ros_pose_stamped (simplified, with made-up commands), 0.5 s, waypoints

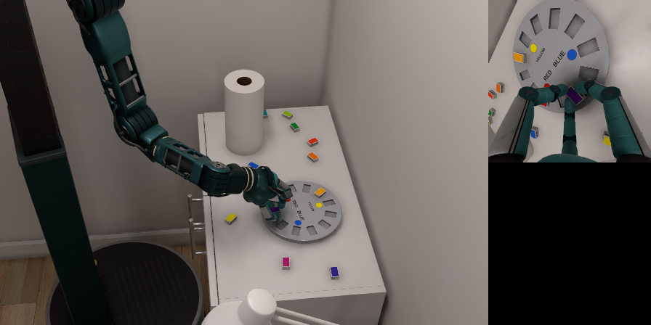R 409 -292 43, 45 1 -89, -89 -3 -45, 16, tips 0 -12 149, 15 9 152, -17 10 152. Base. Camera -79 -1288 1255, 27 67 -69, 93 -37 0
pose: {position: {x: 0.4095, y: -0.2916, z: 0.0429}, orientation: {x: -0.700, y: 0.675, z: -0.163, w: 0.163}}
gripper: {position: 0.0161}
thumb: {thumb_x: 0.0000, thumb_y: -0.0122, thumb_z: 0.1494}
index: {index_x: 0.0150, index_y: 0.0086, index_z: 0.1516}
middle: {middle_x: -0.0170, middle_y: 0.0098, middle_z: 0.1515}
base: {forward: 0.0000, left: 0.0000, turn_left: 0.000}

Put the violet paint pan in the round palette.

pose: {position: {x: 0.4095, y: -0.2916, z: 0.0369}, orientation: {x: -0.698, y: 0.678, z: -0.163, w: 0.164}}
gripper: {position: 0.0309}
thumb: {thumb_x: 0.0000, thumb_y: -0.0240, thumb_z: 0.1525}
index: {index_x: 0.0215, index_y: 0.0120, index_z: 0.1527}
middle: {middle_x: -0.0212, middle_y: 0.0120, middle_z: 0.1526}
base: {forward: 0.0002, left: 0.0000, turn_left: -0.001}
